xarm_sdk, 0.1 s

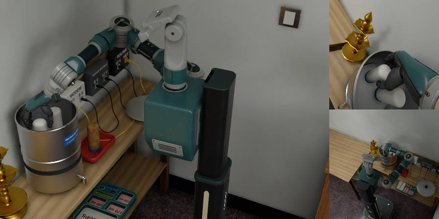R 534 87 281, 0 0 -100, 90 44 0, 55, tips 15 12 124, 21 81 125, 4 82 125, -12 82 122, -27 84 110. Base. Camera -392 1258 1331, 29 -77 -56, -93 -36 1
arm.set_servo_cartesian([533.9, 86.6, 281.5, -180.0, 0.2, 116.3])
arm.set_gripper_position(484)
arm.move_thumb(14.6, 11.8, 124.3)
arm.move_index(20.7, 81.2, 125.5)
arm.move_middle(4.1, 81.7, 125.0)
arm.move_ring(-12.5, 81.6, 121.8)
arm.move_little(-27.3, 83.9, 109.6)
base.move(0.0, 0.0, 0.0)

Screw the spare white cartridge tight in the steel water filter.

arm.set_servo_cartesian([534.9, 85.7, 281.2, -180.1, -0.6, 138.8])
arm.set_gripper_position(488)
arm.move_thumb(14.2, 11.5, 124.3)
arm.move_index(20.7, 81.9, 125.5)
arm.move_middle(4.1, 81.8, 124.9)
arm.move_ring(-12.4, 81.8, 121.8)
arm.move_little(-27.2, 83.8, 109.6)
